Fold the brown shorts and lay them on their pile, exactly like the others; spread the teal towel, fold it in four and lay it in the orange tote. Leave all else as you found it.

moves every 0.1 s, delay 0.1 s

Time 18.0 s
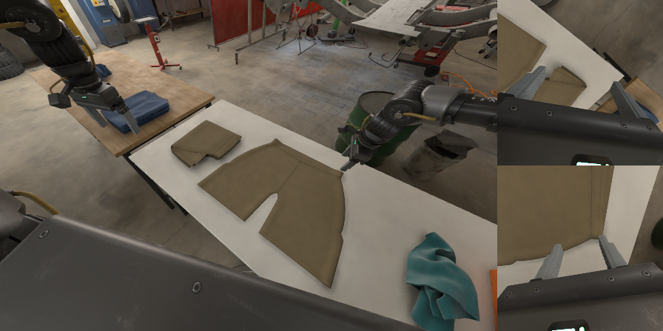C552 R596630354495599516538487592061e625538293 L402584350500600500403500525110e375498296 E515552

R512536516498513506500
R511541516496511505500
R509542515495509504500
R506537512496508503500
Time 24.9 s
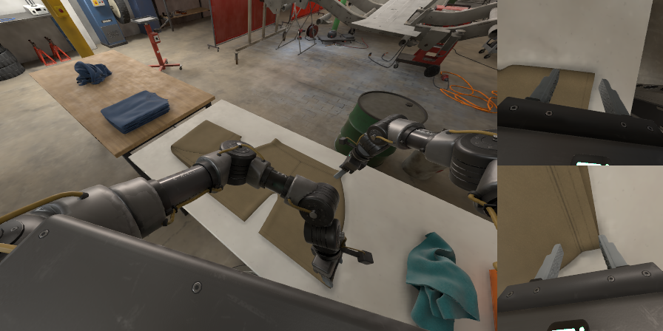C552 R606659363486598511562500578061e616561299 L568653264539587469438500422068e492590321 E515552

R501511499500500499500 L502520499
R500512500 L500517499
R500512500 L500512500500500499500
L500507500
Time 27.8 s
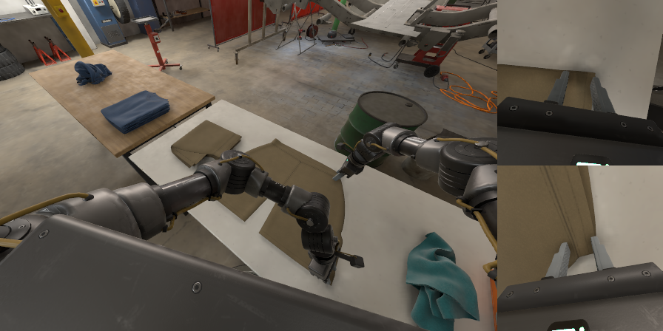C552 R606666363487598512563499578037e615566300 L569665263539587468437500422037e491596319 E515552

R500502500499500500492 L500502501500500500492
hold
hold
hold
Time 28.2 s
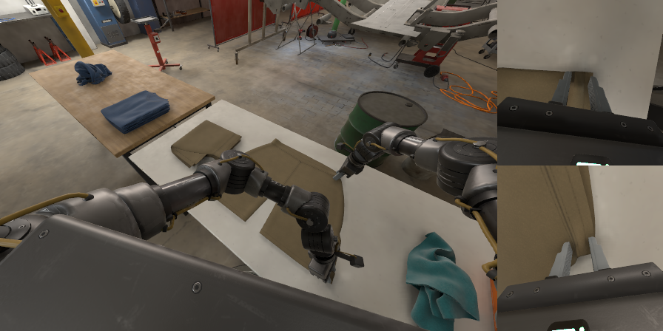C552 R606666363487599511563500578030e614566300 L569665263539586468437500422030e491596319 E515552

R500502500500500500492 L500502500500500500492
hold
R501502500
hold
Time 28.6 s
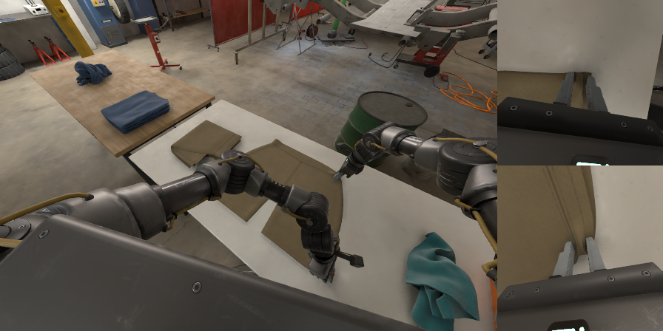C552 R606666363487599511563500578022e614566300 L569665263539586468437500422022e491596319 E515552

R501502500500500500492 L500502500500500500492
hold
hold
hold
R501502500500500500493 L500502499500500501494
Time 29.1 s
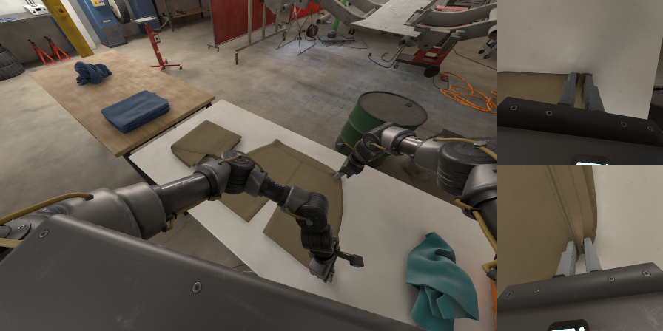C552 R606666363487599511563500578015e614566300 L569665263540586469437500422015e491596319 E515552

hold
hold
hold
R501502501501500500495 L500502499499500500495
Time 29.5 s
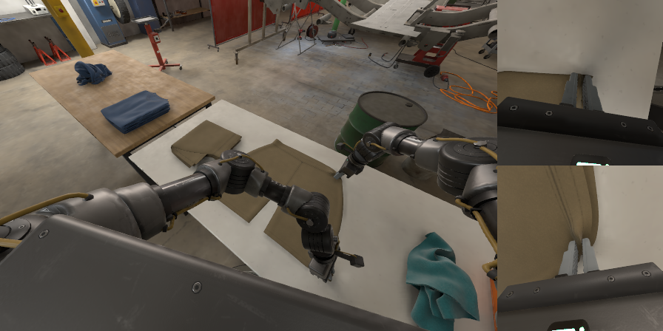C552 R606666362486599511563500578010e614566300 L569665263539587469438500422011e491596319 E515552

R501502501501500500495
hold
hold
R502502502500500499500
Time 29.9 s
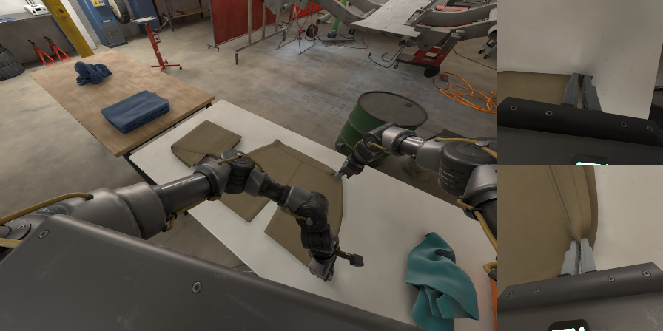C552 R606666362486598511563500578005e615566300 L569665264540586469438500422009e491596319 E515552

R502502502500500499490
hold
hold
hold
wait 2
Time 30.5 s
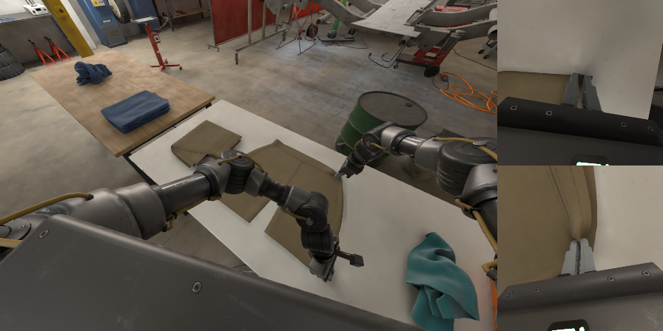C552 R606666362487599510563500578004e614566300 L569665264540586469438500422009e491596319 E515552

hold
R501499502501500499500 L498496499
R500495503502500498500 L496490501
R498489505503500497500 L494481503500501501500
R496484506503501497500 L492475504
R495481506503501496500 L490471505
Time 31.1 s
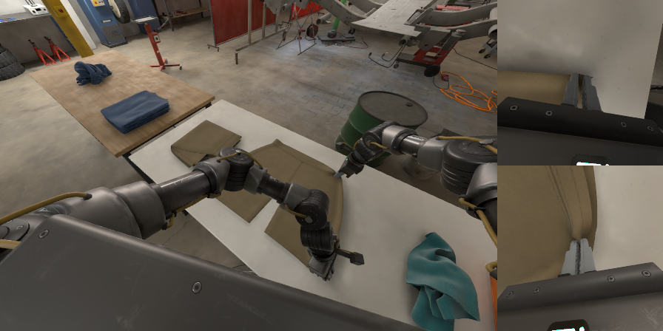C552 R605664362489599512562498578004e615564299 L568661264539587469438500422008e490594320 E515552

R495482506503501496500 L489472506
R495482508503500496500 L488473507
R494484508503500496500 L488475508
R493483509503501496500 L487475508
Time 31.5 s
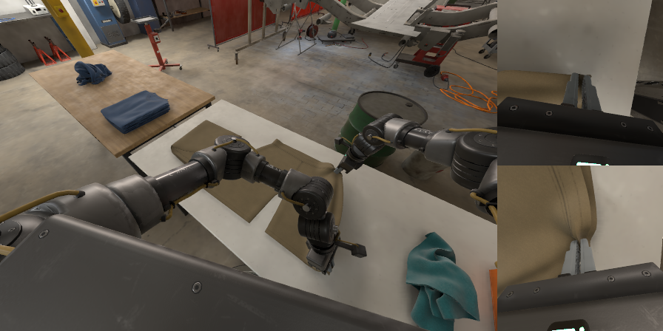C552 R603657364493599515563493577004e616559300 L564650268539587470437501422008e488587326 E515552

R493483509503501495500 L486475509
R493484509503501495500 L485475509
R492484510504500495500 L484475510
R491485510503500496500 L484475511
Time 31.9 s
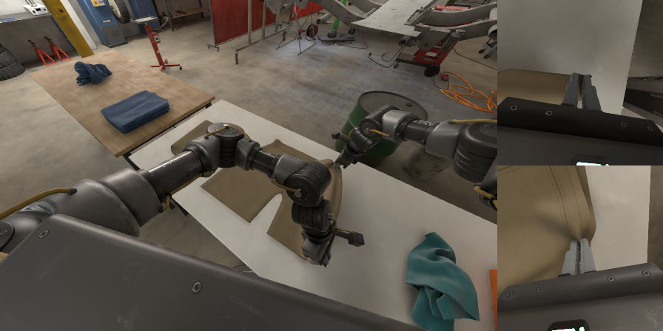C552 R600651367499598518563487577004e614555301 L559641272539587469437501422008e484580331 E515552

R491485511503500496500 L483476512
R491485511503501495500 L482477512
R490486511504501495500 L481479513
R490487511503501495500 L481481512
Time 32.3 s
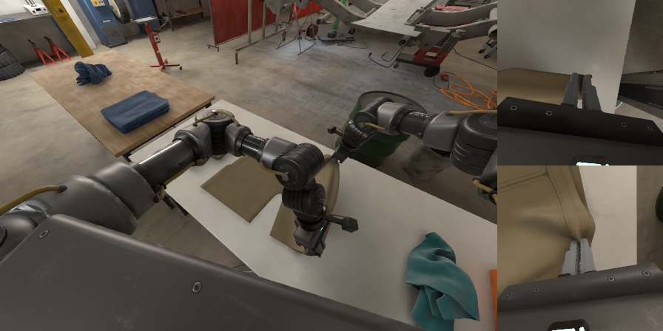C552 R596646371504598521562481576004e610551303 L553631277539587469438501422008e478573336 E515552

R491488511503501495500 L481482513
R490489512504500495500 L481483513
R490490512504500495500 L480485514
R490491512504500495500 L479486514
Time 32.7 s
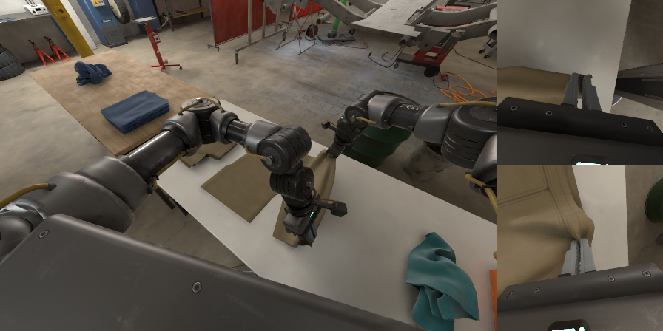C552 R592641374510596524562475575004e605549306 L545624283539587469438501422008e470568341 E515552

R491491512504500495500 L479486514
R490491513504500495500 L479487514
R490491513504501495500 L478488515
R489491513504501495500 L477488515
